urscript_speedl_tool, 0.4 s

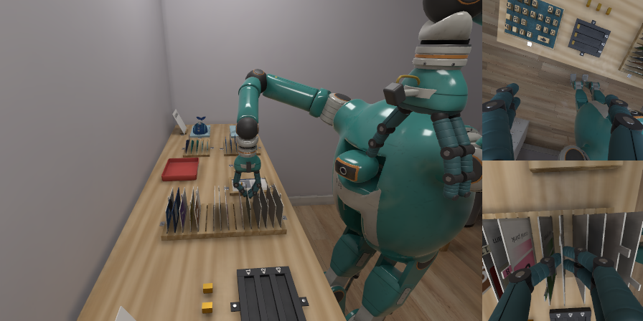R 25 475 809, 2 100 1, 100 -2 9, 0, tips 0 -8 145, 12 7 146, -12 7 147. L 266 174 381, 0 100 0, -34 0 94, 126, tips 0 75 145, 12 -74 147, -12 -74 147. Base. Camera 580, 0 40 92, 100 0 0

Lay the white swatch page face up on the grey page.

speedl(in_tool([0.001, 0.001, -0.055, 0.00, 0.00, 0.00]), a=5) # right
rq_move(255) # right
set_thumb([0.000, 0.016, -0.007]) # right
set_index([0.000, -0.011, -0.004]) # right
set_middle([0.000, -0.015, -0.007]) # right
speedl(in_tool([0.000, 0.000, 0.000, 0.00, 0.00, 0.00]), a=5) # left
rq_move(0) # left
set_thumb([0.000, 0.000, 0.000]) # left
set_index([0.000, 0.000, 0.000]) # left
set_middle([0.000, 0.000, 0.000]) # left
set_base([0.000, 0.000, 0.000])
